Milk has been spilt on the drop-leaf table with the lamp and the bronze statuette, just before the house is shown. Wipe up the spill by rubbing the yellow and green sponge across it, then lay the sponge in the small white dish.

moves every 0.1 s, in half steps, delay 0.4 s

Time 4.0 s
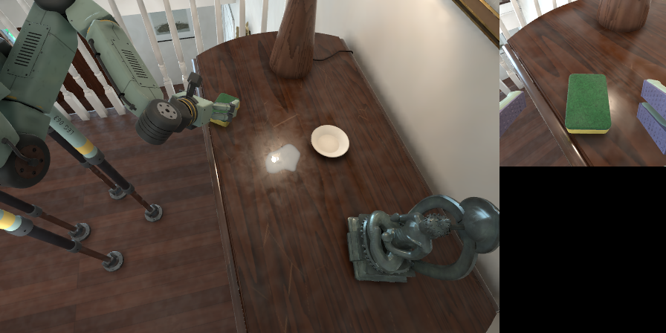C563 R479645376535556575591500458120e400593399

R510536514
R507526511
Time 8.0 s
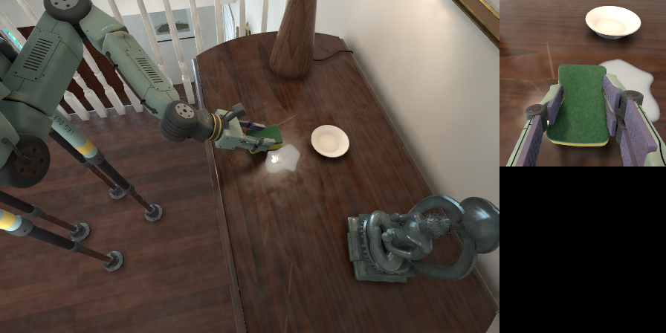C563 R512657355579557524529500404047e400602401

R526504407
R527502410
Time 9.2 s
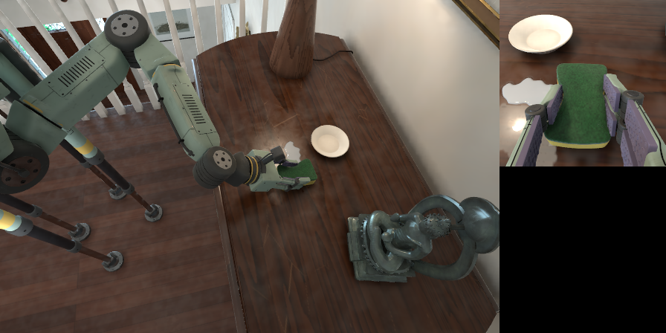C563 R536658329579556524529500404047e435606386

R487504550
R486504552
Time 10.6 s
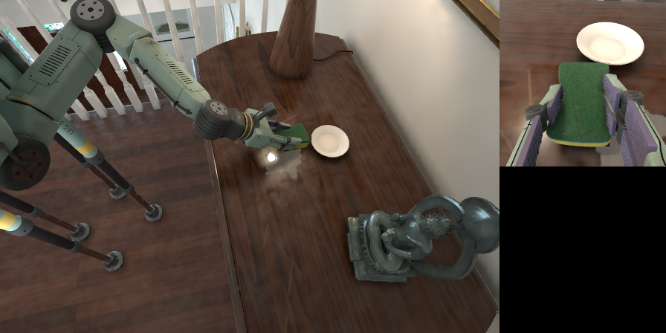C563 R530658357580556523528499404047e413606398

R575442492503506492500
R597476489503506492500
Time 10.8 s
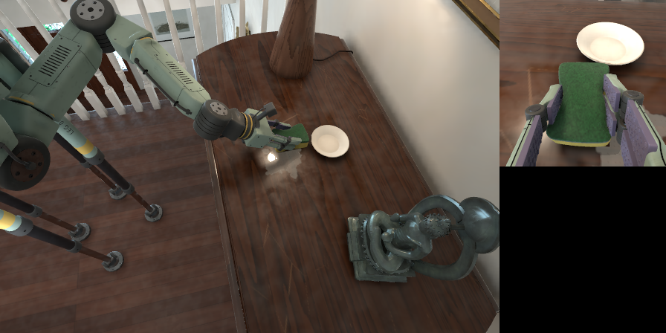C563 R530655357579556523528500404047e412604398

R603504489501508492500
R588526490500506494500
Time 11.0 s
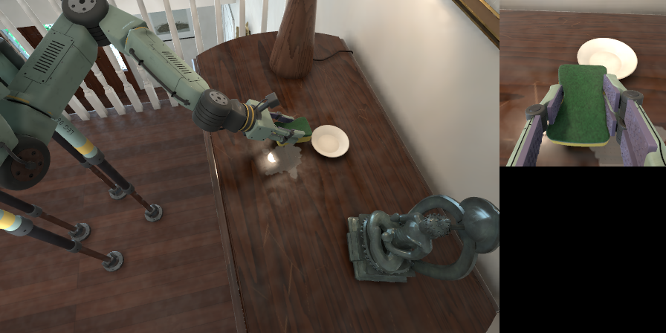C563 R534646357581554522526500404047e413598396

R566536493502504494500
R542536495
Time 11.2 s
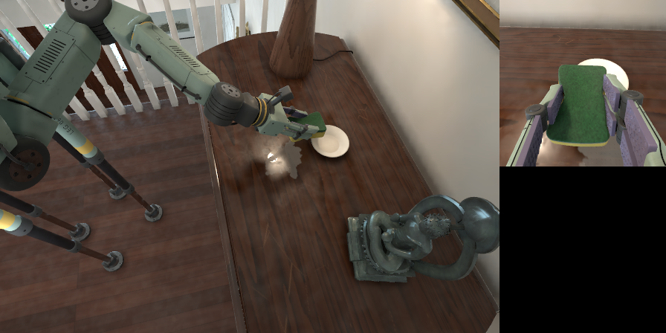C563 R545643356583552521524500403047e420598393

R520532496
R507520498
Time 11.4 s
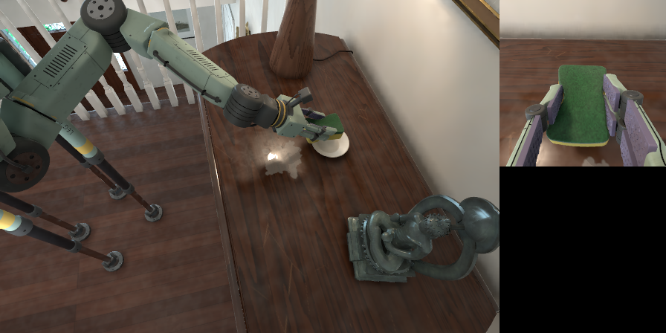C563 R555645355584550519522499402047e427602390

hold
hold
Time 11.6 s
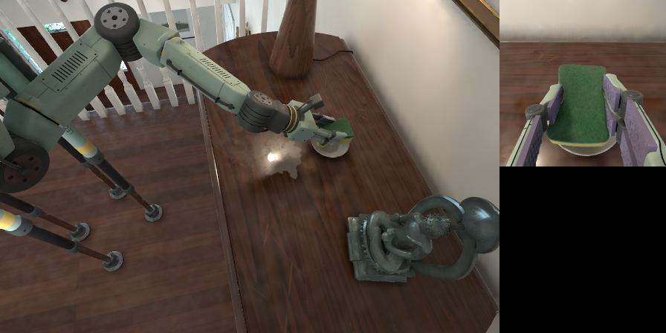C563 R560649354585549518521500402047e431606389

hold
R500500500500500500535
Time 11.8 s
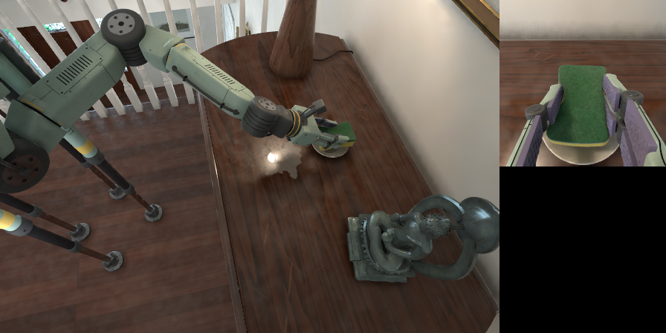C563 R561651354585549518521500402047e432608388

hold
hold
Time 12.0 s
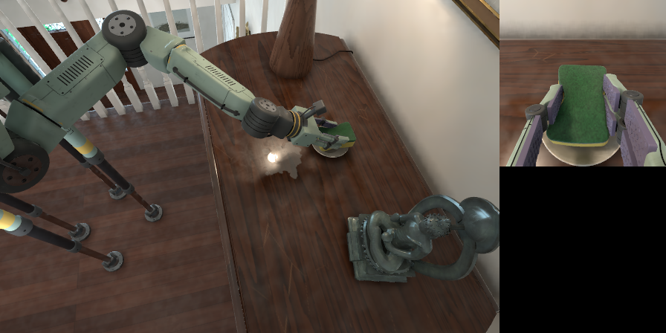C563 R561651354585549518521500402047e432608388

hold
hold
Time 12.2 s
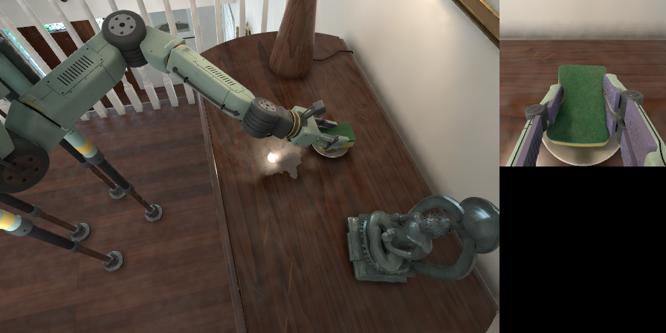C563 R561651354585549518521500402051e432608388

hold
hold
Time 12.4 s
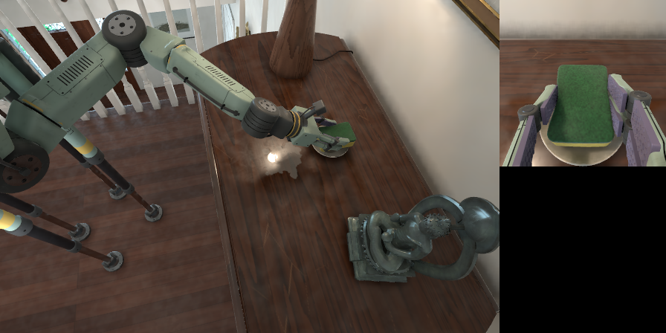C563 R561651354585549518521500402064e432608388

hold
R490484499499500502513
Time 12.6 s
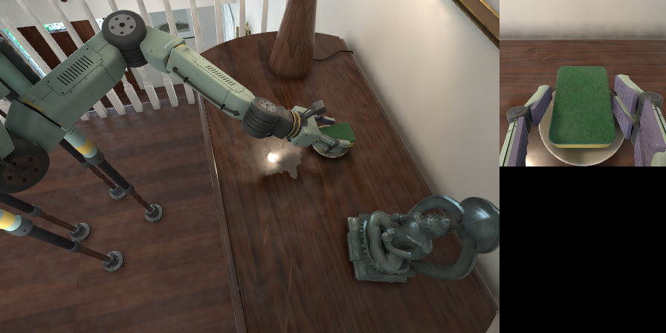C563 R561651354585549518521500402080e432608388

R474456495498500506500
R456430491497500508525
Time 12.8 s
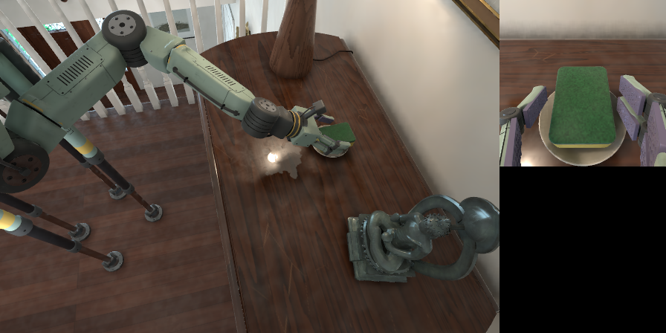C563 R561651354585549518521500402082e432608388

R445420487499500510500
R443426489499500510527e460442505
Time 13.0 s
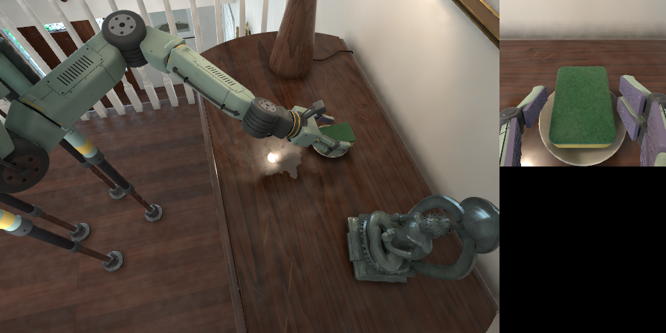C563 R560650354585549518521500402082e431607389

R443432487499500510500e462472512
R456452491
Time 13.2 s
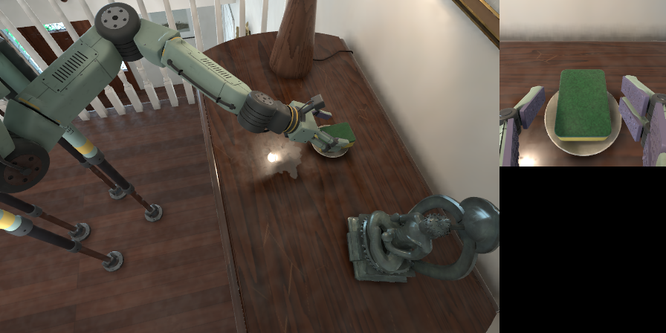C563 R555642353584552518521500402093e428600389

R482480496499500504500
R498496499
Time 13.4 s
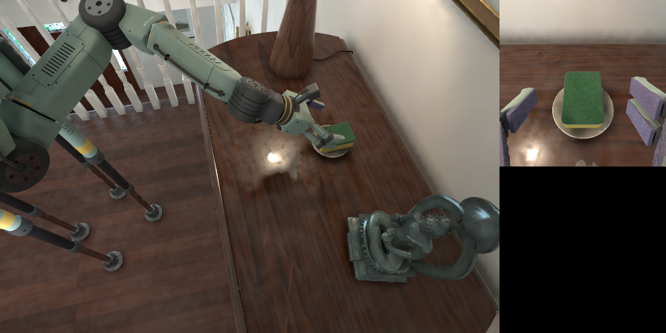C563 R549634352582555517521500402110e423594390

hold
hold
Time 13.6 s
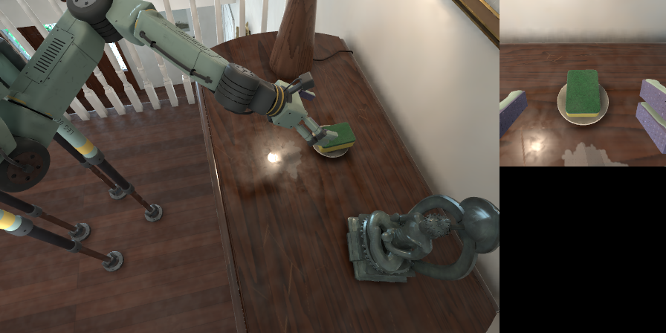C563 R544628350581557517521500402120e420592391

hold
hold
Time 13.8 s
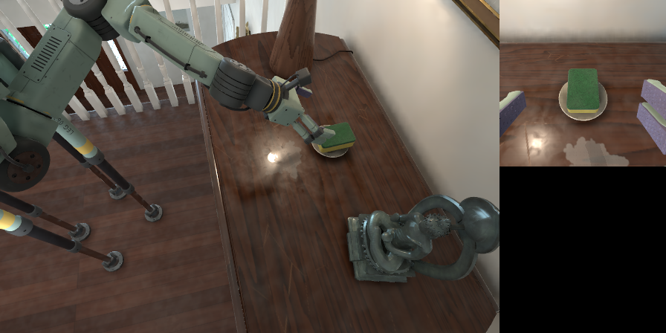C563 R544628350580558517521500402120e420592391

hold
hold
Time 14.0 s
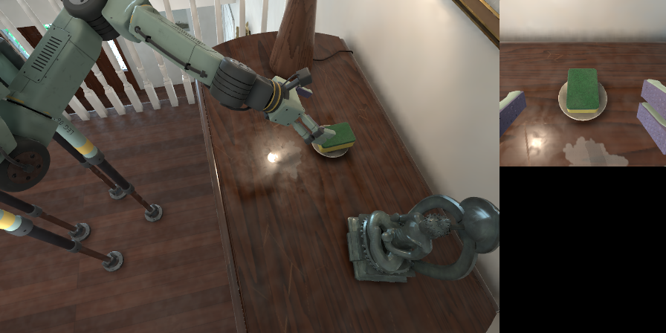C563 R543628350580558517521500402120e420592391

hold
hold
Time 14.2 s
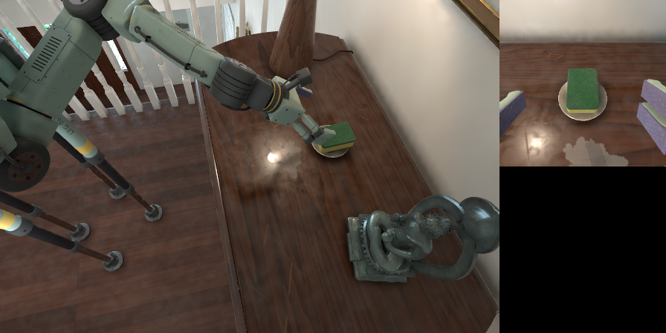C563 R544628350580558517521500402120e420592391

hold
hold
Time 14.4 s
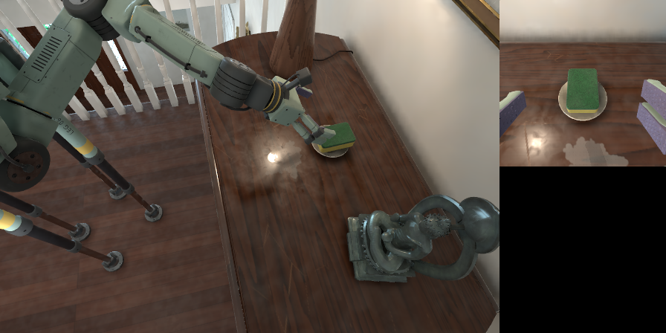C563 R544628350580558517521500402120e420592391

hold
hold
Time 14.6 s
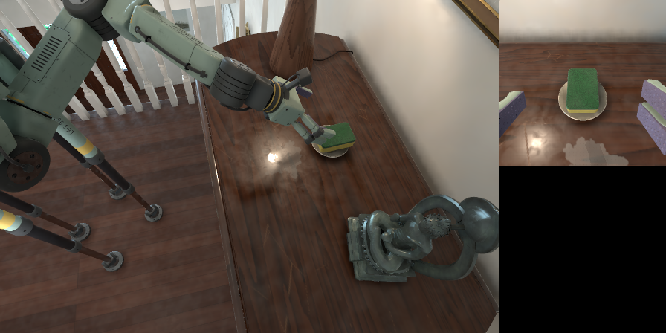C563 R544628350580558517521500402120e420592391

hold
hold
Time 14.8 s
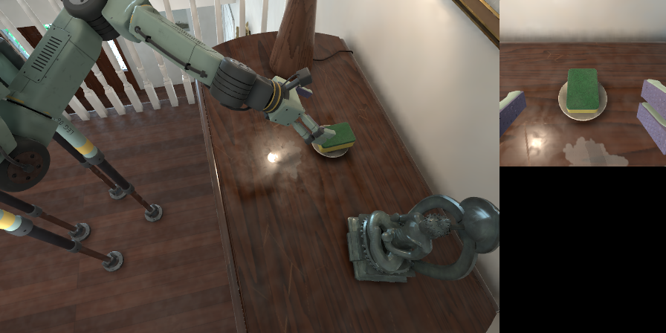C563 R544628350580558517521500402120e420592391

hold
hold
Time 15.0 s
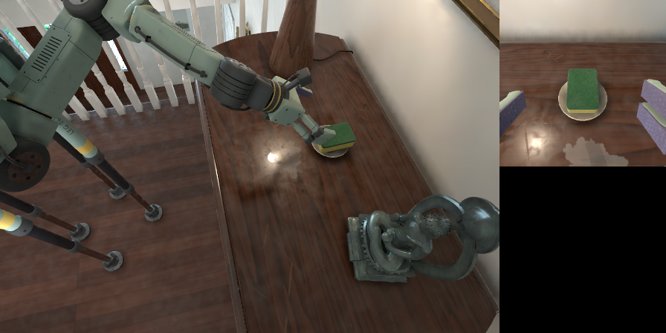C563 R544628350580558517521500402120e420592391

hold
hold
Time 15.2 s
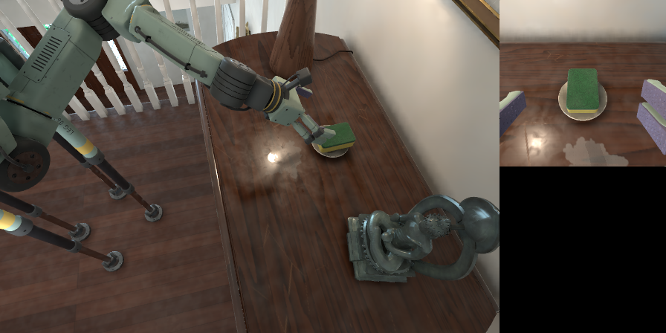C563 R544628350580558517521500402120e420592391

done
